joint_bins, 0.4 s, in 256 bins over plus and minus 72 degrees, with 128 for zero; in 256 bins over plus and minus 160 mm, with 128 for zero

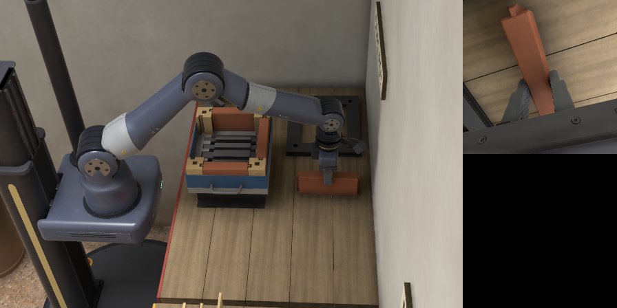R joints -8 59 53 0 68 9, 651 87 64, 0 0 -100, -2 -100 0, 28. Torso joints 410. Base. Camera 643 -1259 1465, -13 71 -69, 99 11 -8

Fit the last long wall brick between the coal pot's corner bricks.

127 118 132 127 134 134 1 128 128 128 128
